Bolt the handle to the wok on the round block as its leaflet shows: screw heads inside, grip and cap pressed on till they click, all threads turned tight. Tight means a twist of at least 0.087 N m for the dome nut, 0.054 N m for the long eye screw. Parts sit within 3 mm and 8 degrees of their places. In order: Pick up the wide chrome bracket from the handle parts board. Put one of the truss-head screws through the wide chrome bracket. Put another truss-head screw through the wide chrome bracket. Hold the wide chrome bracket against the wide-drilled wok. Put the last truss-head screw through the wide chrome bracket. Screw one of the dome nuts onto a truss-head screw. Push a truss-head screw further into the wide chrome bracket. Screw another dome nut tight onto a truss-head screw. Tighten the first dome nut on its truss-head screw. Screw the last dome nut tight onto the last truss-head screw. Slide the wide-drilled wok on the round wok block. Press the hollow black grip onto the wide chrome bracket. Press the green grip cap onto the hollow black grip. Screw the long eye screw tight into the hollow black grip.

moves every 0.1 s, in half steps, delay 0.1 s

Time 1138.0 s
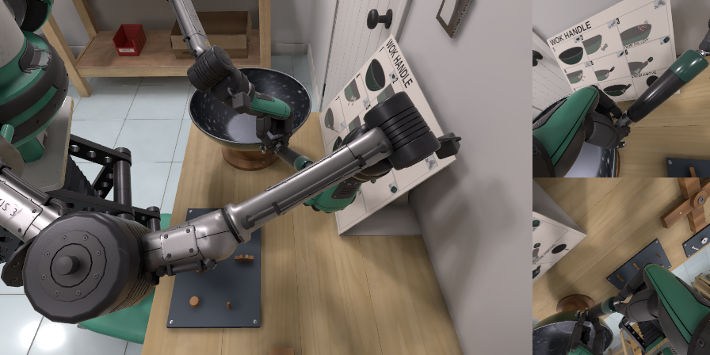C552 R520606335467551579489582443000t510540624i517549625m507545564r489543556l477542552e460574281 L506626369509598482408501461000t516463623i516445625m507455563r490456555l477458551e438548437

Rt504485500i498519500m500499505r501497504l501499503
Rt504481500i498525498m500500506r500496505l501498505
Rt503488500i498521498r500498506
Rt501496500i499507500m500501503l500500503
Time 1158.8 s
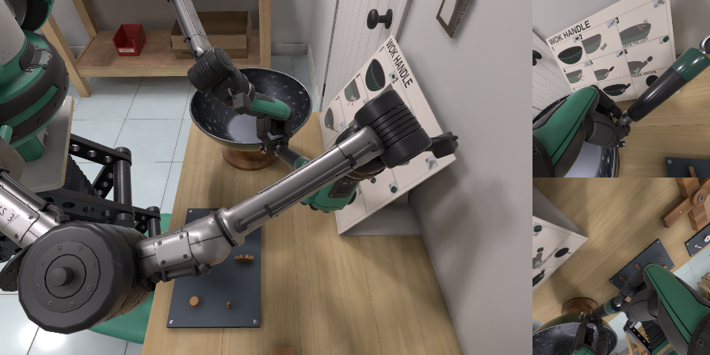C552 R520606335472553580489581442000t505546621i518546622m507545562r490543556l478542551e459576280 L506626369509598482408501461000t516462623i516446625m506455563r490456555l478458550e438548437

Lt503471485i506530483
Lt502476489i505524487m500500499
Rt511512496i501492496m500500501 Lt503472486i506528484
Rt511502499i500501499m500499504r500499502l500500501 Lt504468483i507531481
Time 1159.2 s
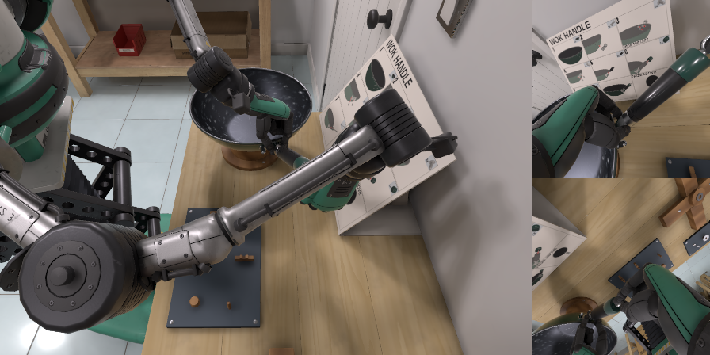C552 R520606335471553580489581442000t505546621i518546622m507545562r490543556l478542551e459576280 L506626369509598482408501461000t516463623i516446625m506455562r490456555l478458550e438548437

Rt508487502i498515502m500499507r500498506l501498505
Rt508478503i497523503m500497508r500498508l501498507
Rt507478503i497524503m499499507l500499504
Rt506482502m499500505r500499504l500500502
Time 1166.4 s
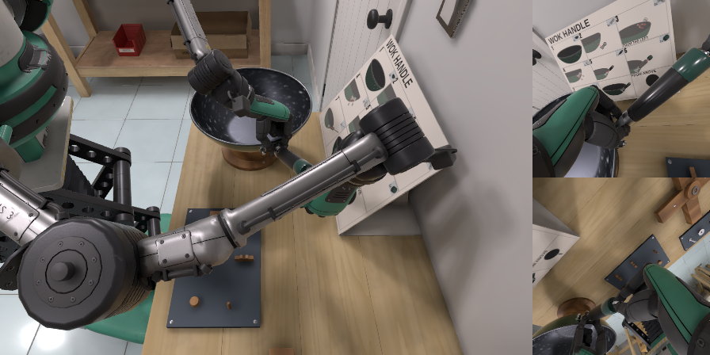C552 R519608334471553580482579442000t513541624i517548624m506545563r490543556l478542551e459575280 L506627369509598482408501461000t516462623i516446625m506455563r490456555l478458550e438549437

hold
R501500502497506508500i501494498e504492505
R501500502494510516500
R501500502495508513500e510488511
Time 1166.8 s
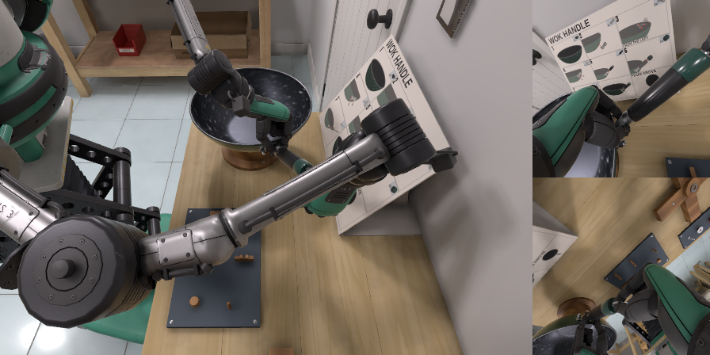C552 R519608334471552580478578441000t513540624i517547624m506545563r490543556l478542551e460575280 L506627369509598482408502461000t516462623i516446625m506455563r490456555l478458550e438549437

hold
Rt505512496i501491497
Rt505510497i501493498
R498500501498502501500
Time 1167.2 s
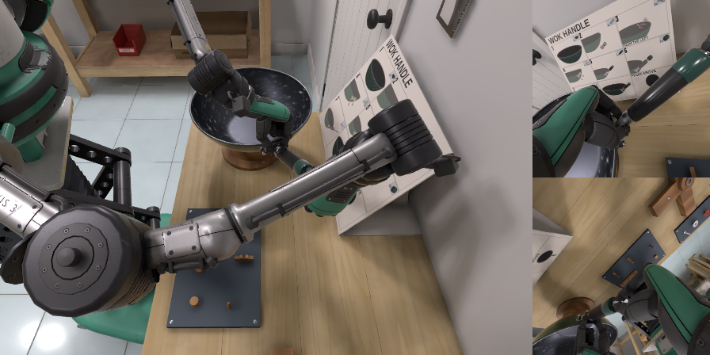C552 R519608334471552580473576441000t513541624i517548625m506545563r490543556l478542551e461573282 L506627369509598482408501461000t516462623i516446625m506455563r490456555l478458550e438549437

R498500501497506508500t505509497
R501500502495508513500e511486513
R501500502496506511500
Rt505512496i501491497
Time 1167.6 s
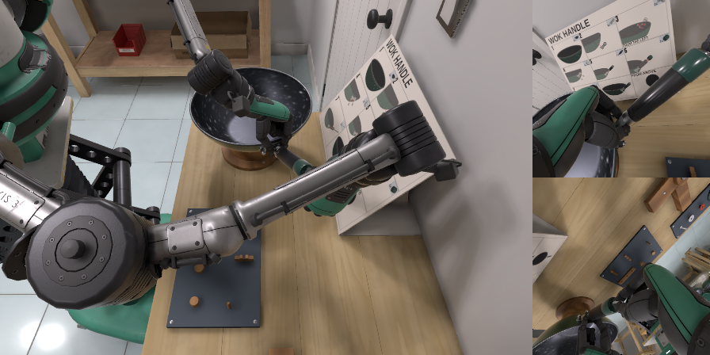C552 R519608334471552580466573440000t513541624i517548624m506545563r490543556l478542551e462572283 L506627369509598482408501461000t516462623i516446625m506455563r490456555l478458550e438549437

Rt505510497i501494498
Rt505511496i501493497
Rt505509497
Ri501493497
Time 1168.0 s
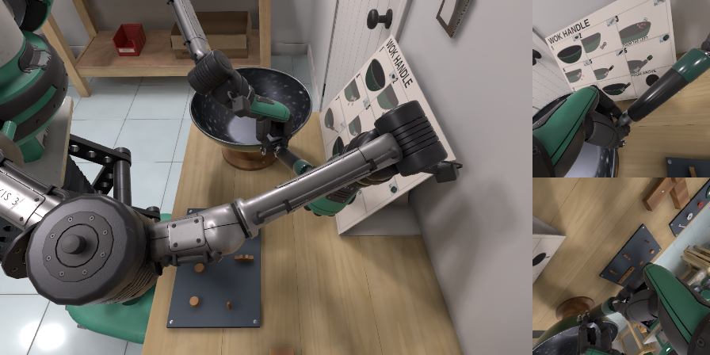C552 R519608334471552580466572440000t513541624i517548625m506545563r490543556l478542551e462571283 L506627369509598482408501461000t516462623i516446625m506455563r490456555l478458550e438549437

R501500502
R501502502i502491497
Rt503508498
Rt503509497i502490496
Rt503511496i501489495
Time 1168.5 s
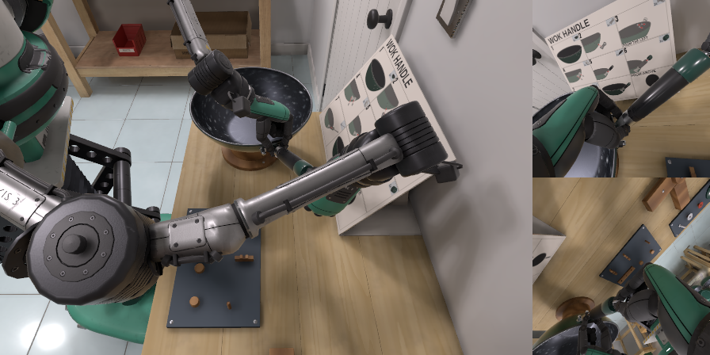C552 R519608334471552580466572440000t513541624i518548625m506545563r490543556l478542551e462571283 L506627369509598482408501461000t516462623i516446625m506455563r490456555l478458550e438549437

Rt503514494i501487494
Rt502507498i501494498
Rt500499500i500501500
Rt500498501
Rt501498500i500502500
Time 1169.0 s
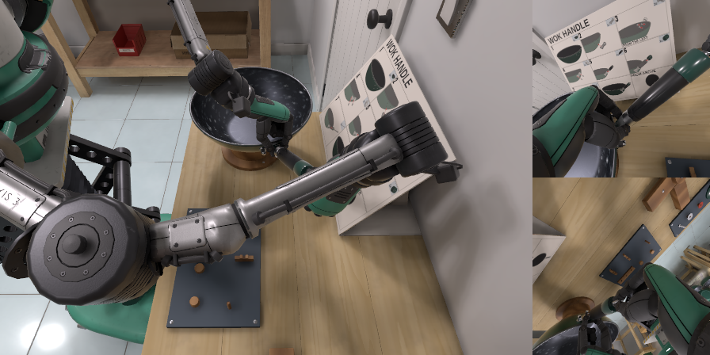C552 R519608334471552580466572440000t513541624i519548625m506545563r490543556l478542551e462571283 L506627369509598482408501461000t516462623i516446625m506455563r490456555l478458550e438549437

Rt502498500i500503501
Rt502498500i500505501
Rt503491500i499516501m500499504r500498504l500499503
Rt504483500i497524499m500500506r500499503
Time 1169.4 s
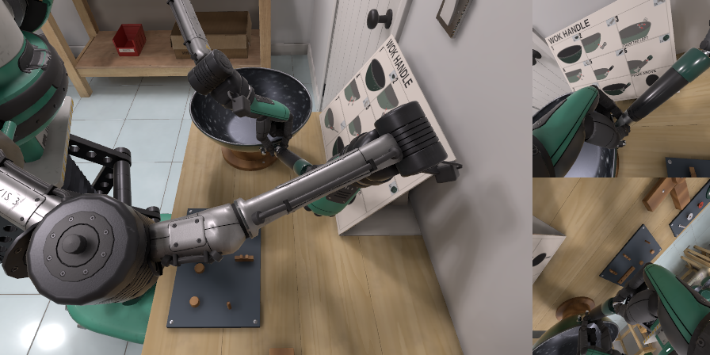C552 R519608334471552580466572440000t512537624i518552626m506545564r490543556l478541551e462571283 L506627369509598482408501461000t516462623i516446625m506455563r490456555l478458550e438549437

Rt504478499i497523498m500500506r500498507l501498506
Rt502486500i498512500m500500504r500499504
Rt500497501i499502501m500499505r500500504l500500503
Rt499505501m500499505r500500502l500500502
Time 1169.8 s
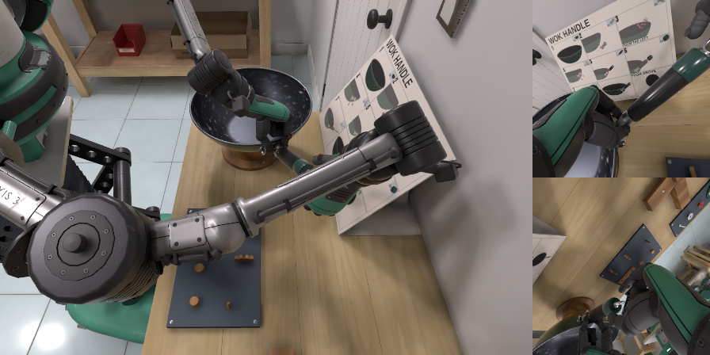C552 R519608334471552580466572440026t516518624i516573625m506544570r490541562l479539557e462571283 L506627369509598482408501461000t516462623i516446625m506455563r490456555l478458550e438549437

Rr500500502l500500502
hold
R500498500507488481500r500500502
R502498499518468449500r500499501
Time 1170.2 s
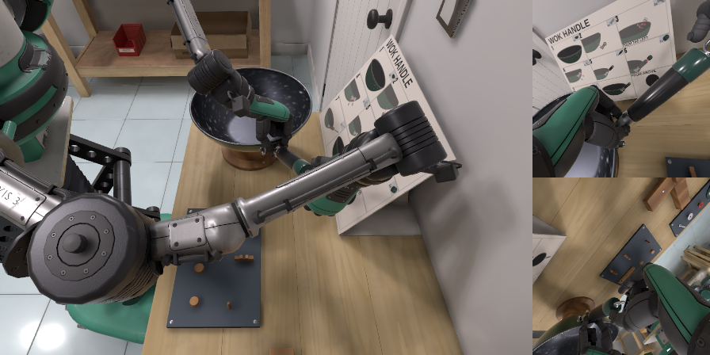C552 R519608334471552580467573440019t515523624i515571625m506543574r490541565l479539559e462571283 L506627369509598482408501461000t516462623i516446625m506455563r490456555l478458550e438549437

R501498497526452425500r500499501
R499498498531446416500
R499498498532446414500
R500498500532446414500e428486428
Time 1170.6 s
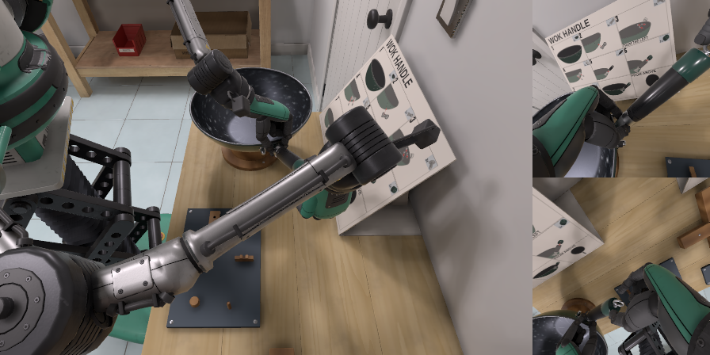C552 R519608334471552580535584459019t515523624i515571625m506543574r490540566l479540559e449573266 L506627369509598482408501461000t516462623i516446625m506455563r490456555l478458550e438549437

R500498500530446415500
R499498498532446414500
R501500497531448416500
R501500497528450420500
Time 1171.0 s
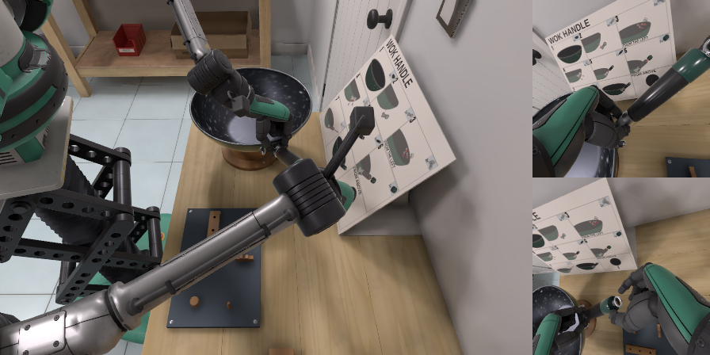C552 R519608334470552580582557494019t515523624i515571625m506543574r490540566l479540559e439570258 L506627369509598482408501461000t516462623i516446625m506455563r490456555l478458550e438549437

R504500498527454423500
R504502498528454424500e487540500
R504502498529454426500e495570513
R501504497530450424500e505602533
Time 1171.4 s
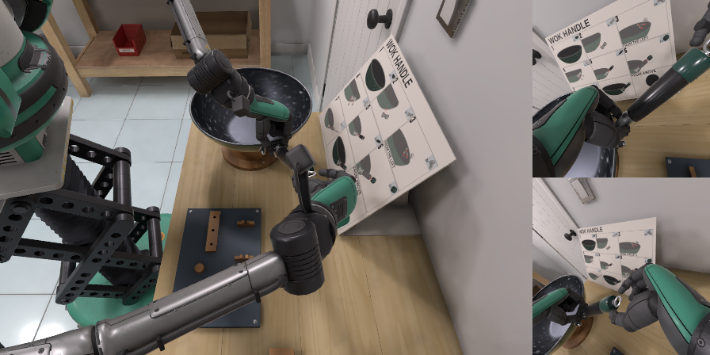C552 R519608335470553580594504532019t515523624i515571625m506543574r490540566l479540559e434572255 L506627369509598482408501461000t516462623i516446625m506455563r490456555l478458550e438549437

R503500496532448418500
R501504497533446416500
R500502500533444416500
R500502504533444416500
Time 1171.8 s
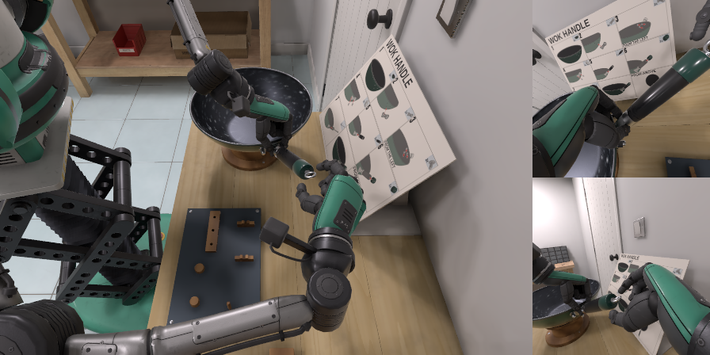C552 R519608334471553580562446557019t515523624i515571625m506543574r490540566l479540559e437592265 L506627369509598482408501461000t516462623i516446625m506455563r490456555l478458550e438549437

R498500505530446419500
R499498507521462446500
R501496506
R500496504
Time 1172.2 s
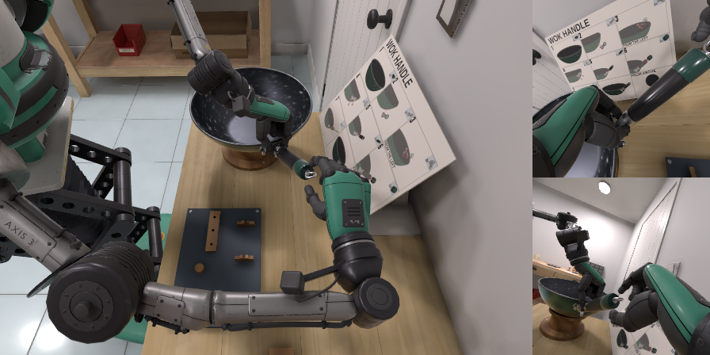C552 R520608334471552581512418557019t515523624i515571625m506543574r490540566l479540559e452597284 L506627369509598482408501461000t516462623i516446625m506455563r490456555l478458550e438549437

hold
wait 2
Rt500502500i500498500
Rt500505500i500495500 Lt503468482
hold
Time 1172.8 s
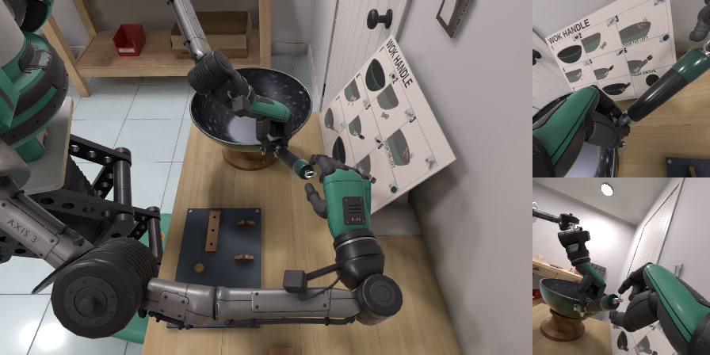C552 R519608335471552580512419557018t515524624i516570625m506543574r490540566l479540559e453597285 L506627369509598482408501461000t516462623i516446625m506455563r490456555l478458550e438549437

Rt500505500i500495500
Rt500504500i500495500
Rt500504500i500495500
Rt500504500i500495500
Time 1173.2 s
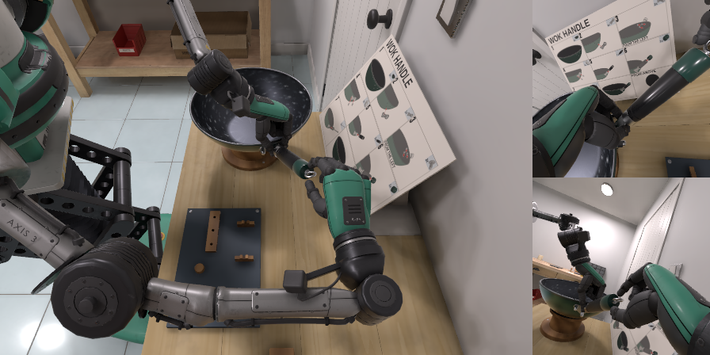C552 R519608335471552580512419557008t515531624i516563626m506543574r490540566l479540559e453597285 L506627369509598482408501461000t516462622i516446625m506455563r490456555l478458550e438549437

Rt499504500i500495500
Rt499504500i500495500
Rt500504500i501494500
Rt500505500i501494500
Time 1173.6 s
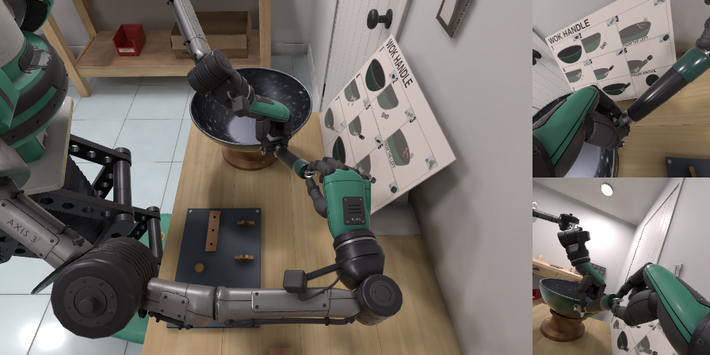C552 R519608335471552580512419557001t515535624i516558626m506544574r490540566l479540559e453597285 L506627369509598482408501461000t516462622i516446625m506455563r490456555l478458550e438549437

Rt500505500i500497500
R500500500499502503500t500505500i500500499
R500500500488520530500t500505500
R501500497476542565500t500504498i501492498m500500499
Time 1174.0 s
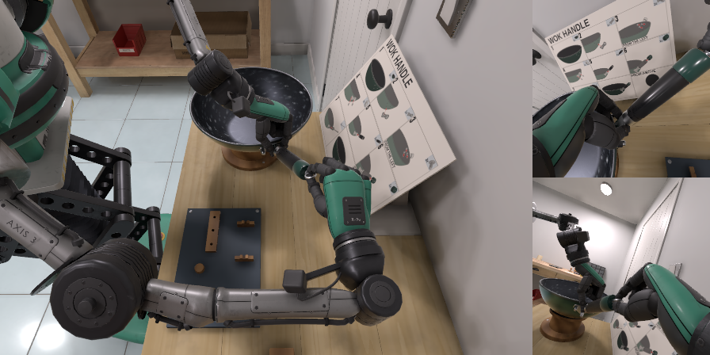C552 R520608335471552580515419557000t515540625i516555626m506544574r490540566l479540559e452597284 L506627369509598482408501461000t516462622i516446625m506455563r490456555l478458550e438549437

R498500496469554584500t501505497i502489497m500500497r500500497l500500498
R499498498469558588500t501506497i502487496
R500496500469558588500t502508497m500500497r500500497l501500497
R501496502469558588500t501509497i501492497m500500497r500500497
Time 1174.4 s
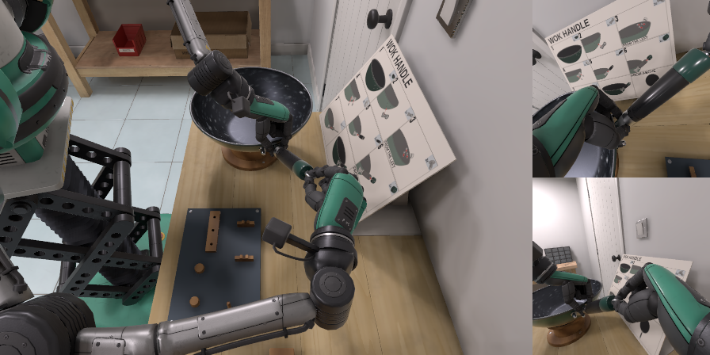C552 R519608335470552580579467552000t514541623i517549624m506544571r490540563l479540557e436591263 L506627369509598482408501461000t516462622i516446625m506455563r490456555l478458550e438549437

R501498502469556584500t502510496i501492497m500500497r500500497l501501498
R500498500472554580500t502511496i502491497m500500497l500500498
R500498500473552577500t503512495i502490496m500500497r500501498l500501498
R501498502471552578500t503513495i502489495m500500497
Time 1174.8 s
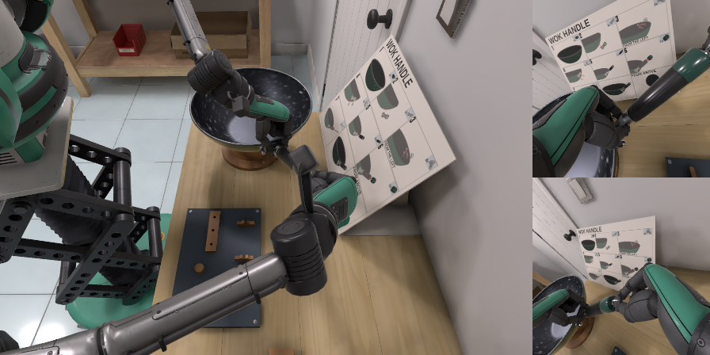C552 R519608335470551580595527518000t514542623i518548624m506544567r490540560l479540554e434574255 L506627369509598482408502461000t516462622i516446625m506455563r490456555l478458550e438549437

R501498502471552583500
R501498502470556585500t503515494i501487494m500501498r500501498l500501498
R501498502467556589500
R502498504467556589500t504517493i501485493m500501498r499501498
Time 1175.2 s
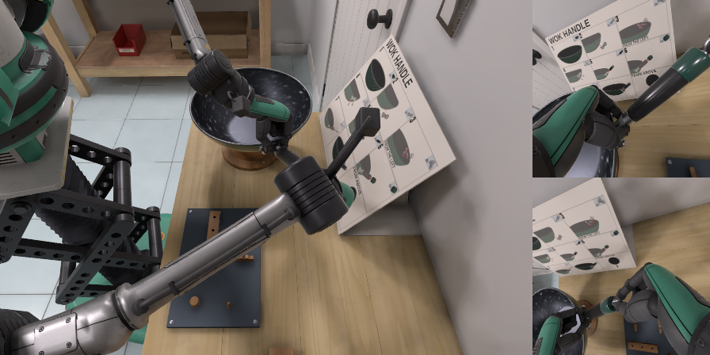C552 R519608334471551581568570480000t514543623i521547624m506544565r490541558l479541553e439575259 L506627369509598482408502461000t516462622i516446625m506455563r490456555l478458550e438549437

R502498504468556591500e578502576
R500498504468556591500t504515494r499501498l500500499
R499496503472546576500
R498498501484524541500
